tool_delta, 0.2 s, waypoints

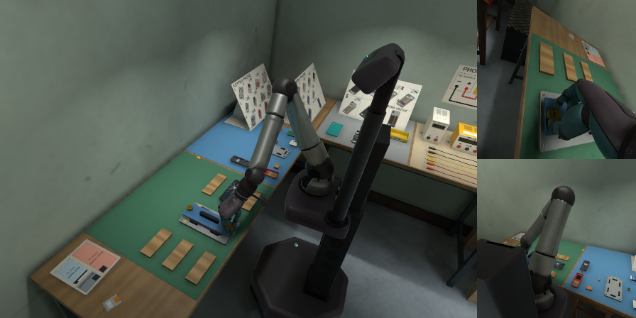R 15 966 792, 0 100 0, -83 0 -56, 10, tips 13 29 124, 16 62 125, 7 45 63, -10 42 56, -22 42 51. Base. Camera 1012, 3 62 79, 100 -5 0

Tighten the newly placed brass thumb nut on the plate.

R500500500500500548490t508531488i505469485m500500500r500500500l500500500 B500500500
